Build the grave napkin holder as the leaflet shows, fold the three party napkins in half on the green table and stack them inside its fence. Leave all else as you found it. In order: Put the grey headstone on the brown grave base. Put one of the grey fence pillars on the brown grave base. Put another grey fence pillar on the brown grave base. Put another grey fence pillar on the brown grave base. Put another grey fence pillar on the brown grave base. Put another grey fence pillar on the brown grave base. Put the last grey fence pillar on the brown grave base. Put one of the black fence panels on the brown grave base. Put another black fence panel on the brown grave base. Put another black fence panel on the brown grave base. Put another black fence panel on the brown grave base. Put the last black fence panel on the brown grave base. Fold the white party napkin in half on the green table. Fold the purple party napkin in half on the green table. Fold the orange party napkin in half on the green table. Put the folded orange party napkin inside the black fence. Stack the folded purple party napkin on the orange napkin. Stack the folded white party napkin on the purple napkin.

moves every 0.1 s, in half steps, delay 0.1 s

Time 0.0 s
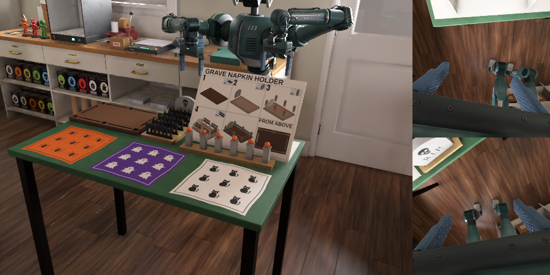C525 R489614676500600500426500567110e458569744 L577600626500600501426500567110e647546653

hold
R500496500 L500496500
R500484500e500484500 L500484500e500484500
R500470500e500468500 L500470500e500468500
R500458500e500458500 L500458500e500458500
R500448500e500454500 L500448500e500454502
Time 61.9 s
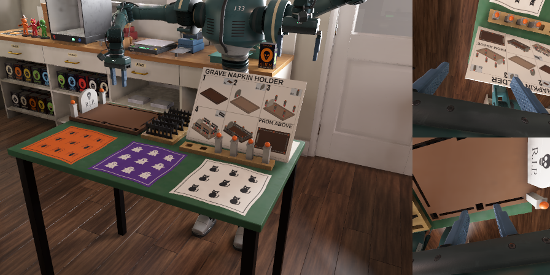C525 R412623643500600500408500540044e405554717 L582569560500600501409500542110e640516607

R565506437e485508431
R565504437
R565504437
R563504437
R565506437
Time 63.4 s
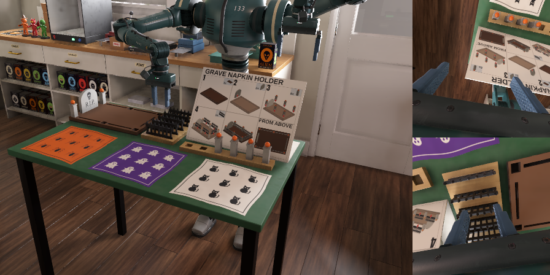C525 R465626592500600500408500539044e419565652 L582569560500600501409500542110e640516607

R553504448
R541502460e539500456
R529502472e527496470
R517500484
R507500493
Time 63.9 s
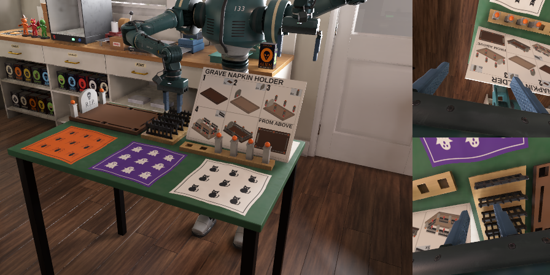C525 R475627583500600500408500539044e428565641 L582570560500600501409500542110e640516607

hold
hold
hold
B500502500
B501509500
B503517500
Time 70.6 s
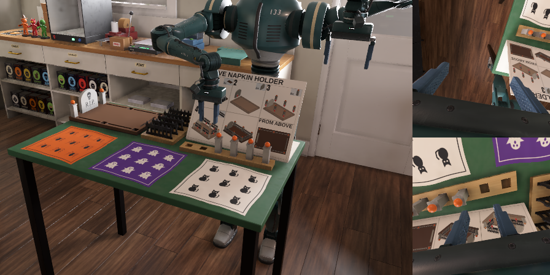C525 R509627558500600500408500539044e462565617 L615569536500600501409500542110e674516583

R517508484
R523512479
R532516475
R535520473
R526530478
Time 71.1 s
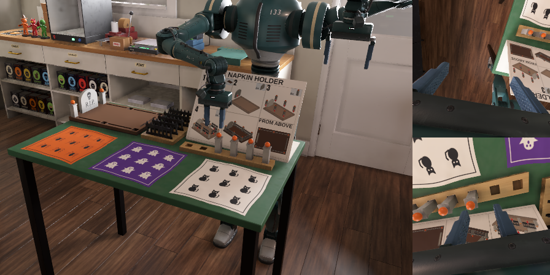C525 R516631553500600500408500539044e470568611 L615569536500600501409500542110e673516583

R517540484500500502500
R507548493
R502550498
R500546500
R500540500
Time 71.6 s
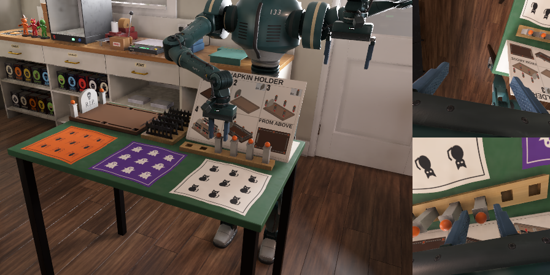C525 R518643551500600500408500539044e475574610 L615569536500600501409500542110e673516583

R500528500
R500516500
R500506500e500496498
hold
R500500500
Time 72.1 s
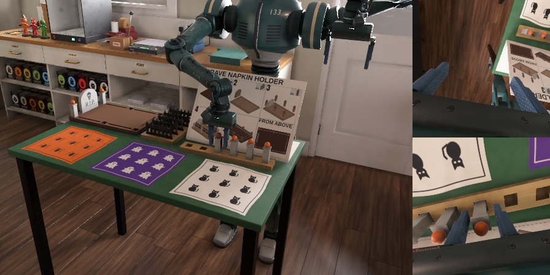C525 R518647551500600500408500539044e476575610 L615570536500600501409500542110e673516583

hold
R500500500500500500460
R500500500500500500460
R500500500500500500461
hold
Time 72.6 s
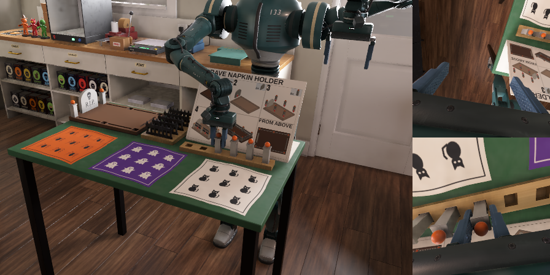C525 R518647551500600500408500539026e476575610 L615569536500600501409500542110e673516583

hold
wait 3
R500492500
R500482500
R500464498
R500450500
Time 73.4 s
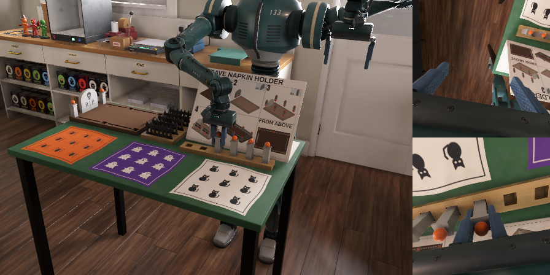C525 R518645550500600500408500539025e475574610 L615570536500600501409500542110e673516583

R496430501
R489420504
R465436517
R440462531502502498500e446474534
R425482539
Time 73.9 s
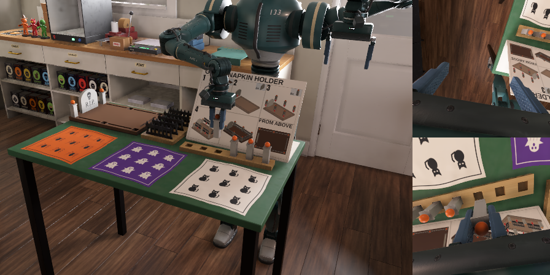C525 R513628553500600500408500539025e466566614 L615570536500600501409500542110e674516583

R418494542
R418500542
R418502542
R418500542
R418500542e456486562
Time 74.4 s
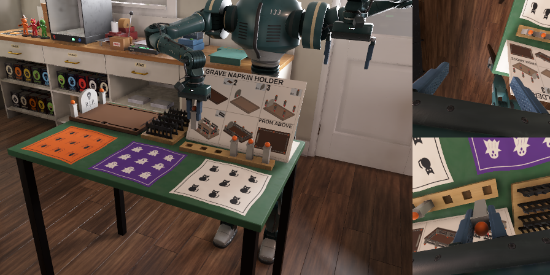C525 R491626564500600500408500540025e451565630 L615570536500600501409500542110e674516583

R418500542
R419500540
R418500542
R418500542
R421500540500502500500
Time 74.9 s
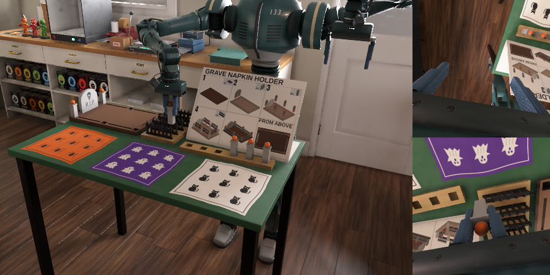C525 R469626575500600500408500540025e442562646 L615570536500600501409500542110e674516583

R419500540
R418500542
R418500544e486484552
R418500542
R419500540
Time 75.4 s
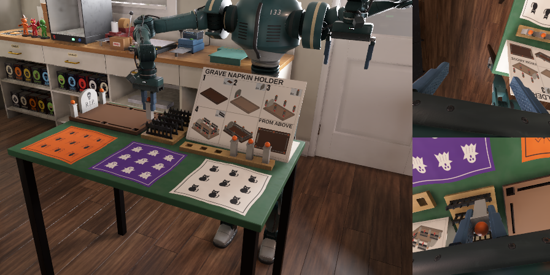C525 R447627586500600500409500540025e437559661 L615570536500600501409500542110e673517583

R418500542
R418500542
R418498542
R418500542
R418500542
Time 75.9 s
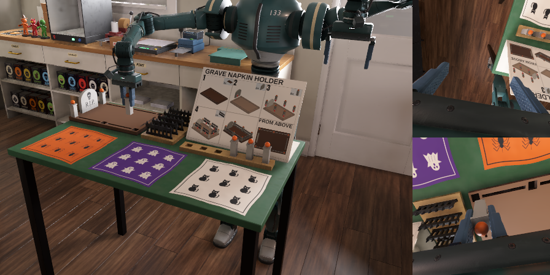C525 R425626597501600500408501540025e436559671 L615569536500600501409500542110e673517583

R418500542500502502500
R421500540e498490510
R423504540
R432526534
R449552526502500500500
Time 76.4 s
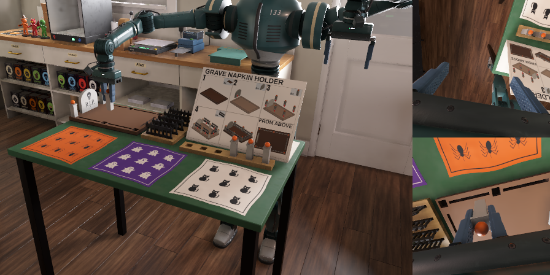C525 R403627608500600500409500541025e436558673 L615569536500600501409500542110e673516583

R474558512
R491554505
R500540500
R502524500
R500510500
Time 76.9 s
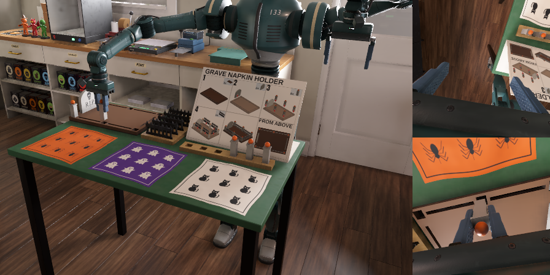C525 R398640610500600501409500541025e437563670 L615570536500600501409500542110e674516583

R500502500
hold
hold
R498502502
R498506502
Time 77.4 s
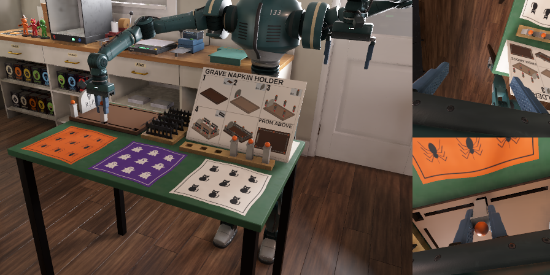C525 R398642610500600500409500541025e437563670 L615570536500600501409500542110e673516583

R498506502
R498506502
R498506502
R500506500
R500506500
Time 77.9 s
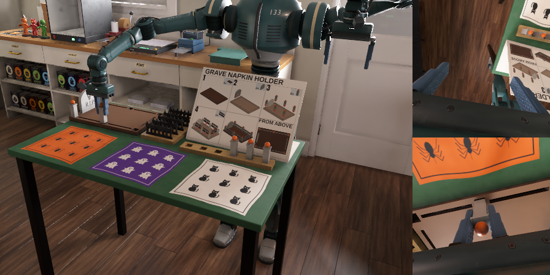C525 R397644610500600500409500541025e437564669 L615569536500600501409500542110e673516583

R500508500
R500510500
R500510500
R500510500
R500512500
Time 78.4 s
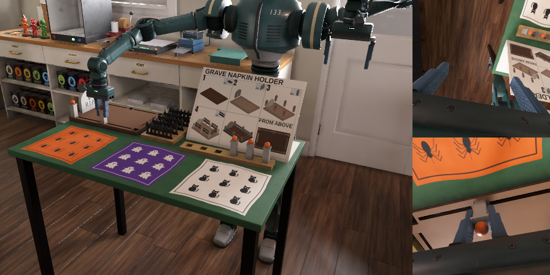C525 R397646610500600500409500541025e438565668 L615569536500600501409500542110e673516583

R500510500
R500506500
hold
hold
R500502500500500500519
R500500500
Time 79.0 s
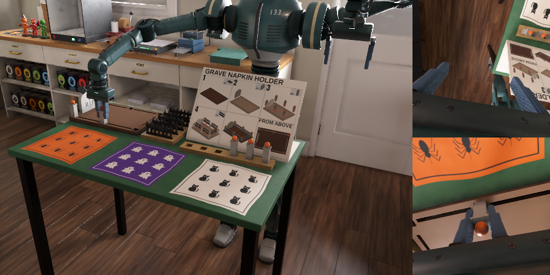C525 R397647610500600500409500541026e438566668 L615570536500600501409500542110e673516583

R500498500
hold
hold
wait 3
R500492500
R500484500
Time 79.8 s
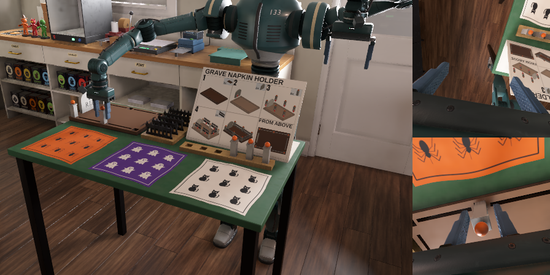C525 R397647610500600500409500541044e438565668 L615570536500600501409500542110e673516583

R500468500
R500452500
R500432500
R507422495
R527432486
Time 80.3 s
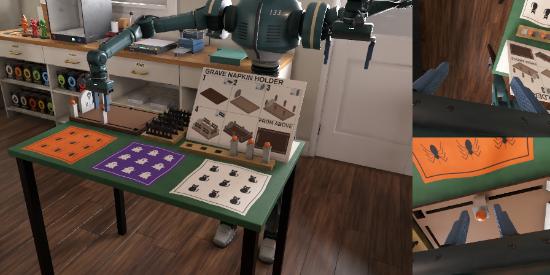C525 R397634610500600500409500541044e437560673 L615569536500600501409500542110e673516583

R550450476e498478512
R566474466e499484504
R575492461
R579502460
R579502460
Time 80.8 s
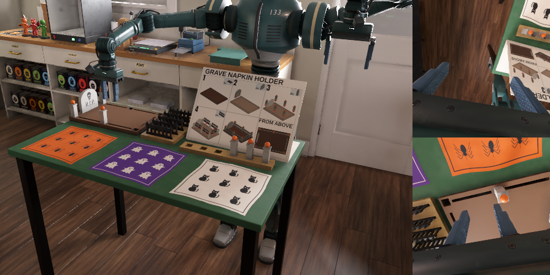C525 R413625603499600500409499541044e436557673 L615570536500600501409500542110e673516583

R579500460
R579500460
R579502460498498498500
R579502462e503502470
R579500462e504502464
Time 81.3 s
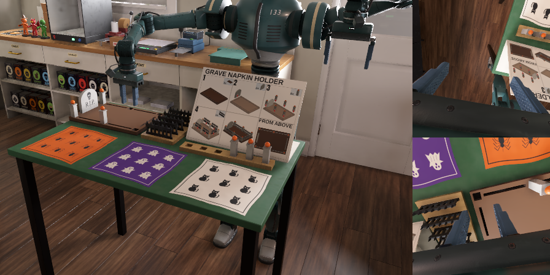C525 R435625592500600500409500541044e437559666 L615569536500600501409500542110e673516583

R579498460e505500454
R577500460e507504453
R578498458
R579500462
R579500462
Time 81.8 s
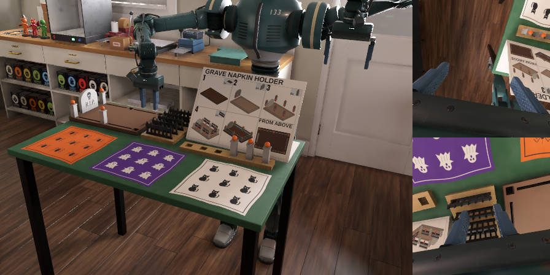C525 R456625582500600500409500541044e439560653 L615569536500600501409500542110e673516583

R579500460
R579500460
R577500460500498500500
R577500462e527502442
R579500462e532500440
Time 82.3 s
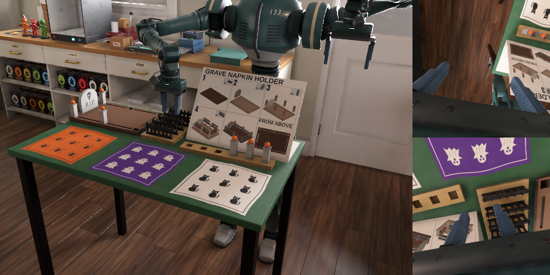C525 R477625571500600500408500540044e446563637 L615569536500600501409500542110e673516583

R579500460e536502441
R579500460
R577500462
R579500460
R579500460
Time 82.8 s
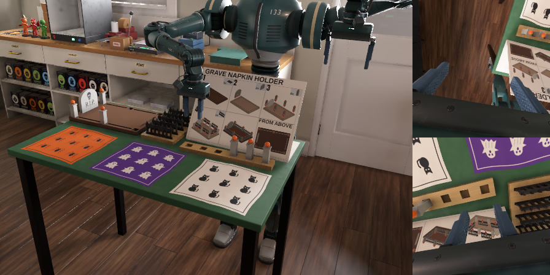C525 R499625561500600500408500540044e458564621 L615570536500600501409500542110e673516583

R579500460
R577500462
R577500462e562496451
R577500460
R575508461
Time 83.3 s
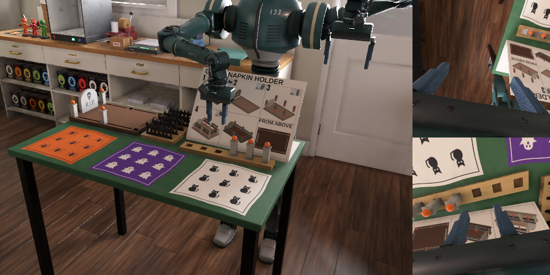C525 R520625550500600500408500540044e475565607 L615570536500600501409500542110e673516583

R568520468
R544536479498498500500
R516544490
R502538498
R498522500
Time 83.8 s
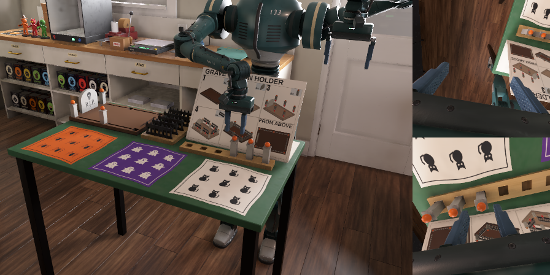C525 R532633545500600500408500539044e486570603 L615570536500600501409500542110e673516583

R500510500
hold
hold
hold
R500506502
R500514500
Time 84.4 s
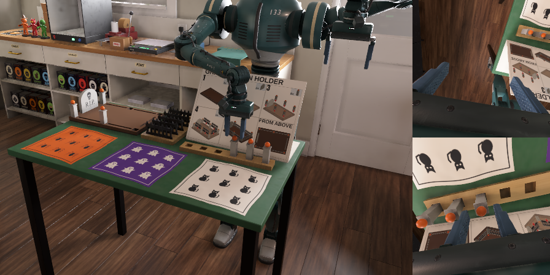C525 R532635545501600500408501539044e486570603 L615569536500600501409500542110e673516583

R500526500502500502500
R500536500
R500542500
R500542500
R500530502e506508501
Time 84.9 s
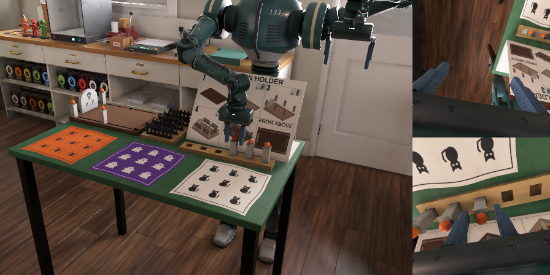C525 R532644545500600500408499539044e489575604 L615570536500600501409500542110e673516583

R500518500
R500506500
hold
R500500500
hold
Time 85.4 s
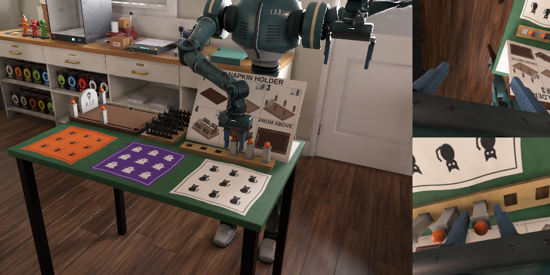C525 R532647545500600500408499539044e489575604 L615570536500600501409500542110e674516583

R500500500500500500460
R500500500500500500460
R500500500500500500460
R500500500500500500467
hold
hold
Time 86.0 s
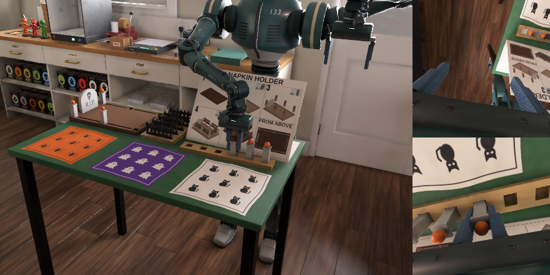C525 R532647545499600500408499539025e489575604 L615570536500600501409500542110e674516583

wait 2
R500492500
R500482500
R500466498
R500450500
R496430501
